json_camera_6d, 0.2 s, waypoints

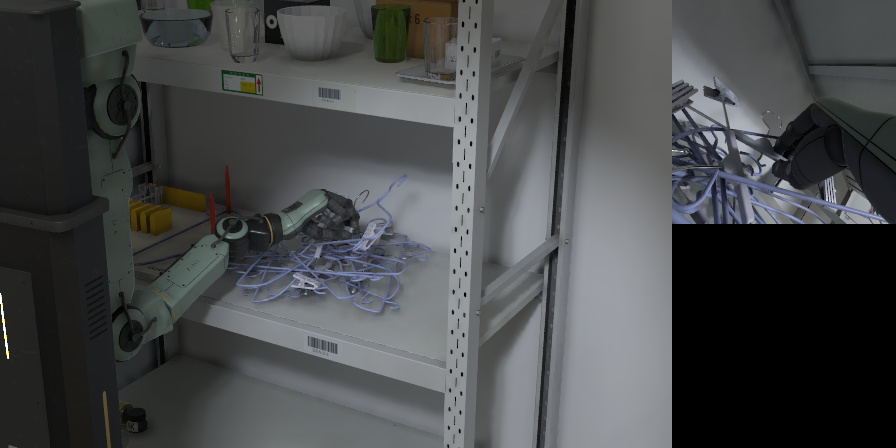R 24 8 2228, 80 41 44, 45 -89 2, 2, tips 19 44 148, 31 64 150, 9 67 150, -14 52 67. Base. Camera 901, -1 -94 -35
{"arm": {"position": [0.024, 0.008, 2.228], "rotation": [-0.402, -0.185, 0.897, 0.446, -0.895, 0.016], "gripper": 0.002, "thumb": [0.019, 0.044, 0.148], "index": [0.031, 0.064, 0.150], "middle": [0.009, 0.067, 0.150], "ring": [-0.014, 0.052, 0.067]}, "base": [0.000, 0.000, 0.000]}

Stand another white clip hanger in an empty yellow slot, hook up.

{"arm": {"position": [0.024, 0.009, 2.229], "rotation": [-0.402, -0.185, 0.897, 0.447, -0.894, 0.016], "gripper": 0.000, "thumb": [0.023, 0.066, 0.140], "index": [0.028, 0.052, 0.145], "middle": [0.007, 0.054, 0.144], "ring": [-0.014, 0.052, 0.067]}, "base": [0.000, 0.000, 0.000]}
